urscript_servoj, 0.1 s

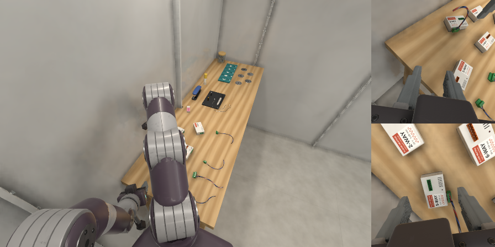R joints 54 51 15 75 0 38 62, 340 -583 101, 1 -1 -100, -90 44 -1, 78. L joints -65 36 34 95 0 -34 13, 283 -288 131, 32 -68 -66, -81 -55 17, 38. Torso joints 780. Camera -24 -77 838, 30 -63 -72, -91 -42 0
servoj([0.9508, 0.8876, 0.2702, 1.3094, -0.0021, 0.6599, 1.0813]) # right
rq_move(43) # right
servoj([-1.1340, 0.6333, 0.5923, 1.6635, 0.0051, -0.5983, 0.2314]) # left
rq_move(152) # left
set_torso([0.780])

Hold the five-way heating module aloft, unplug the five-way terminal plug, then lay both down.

servoj([0.9517, 0.8733, 0.2690, 1.3193, -0.0023, 0.6658, 1.0805]) # right
servoj([-1.1333, 0.6191, 0.5915, 1.6693, 0.0048, -0.5893, 0.2313]) # left
set_torso([0.758])
